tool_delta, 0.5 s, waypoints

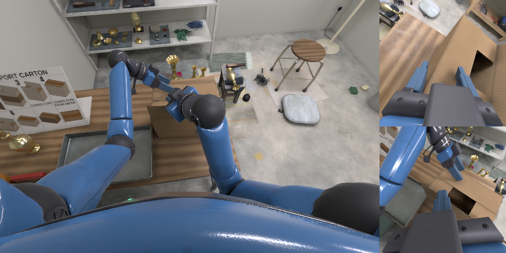R -62 459 345, -46 64 62, 69 -18 70, 0. L -91 588 519, 74 67 7, 33 -27 -90, 62. Base. Head 0 62. Camera 806, 0 88 47, 100 0 0

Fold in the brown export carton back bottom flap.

R470449535501497527501 L498499502500499500499 B500500500
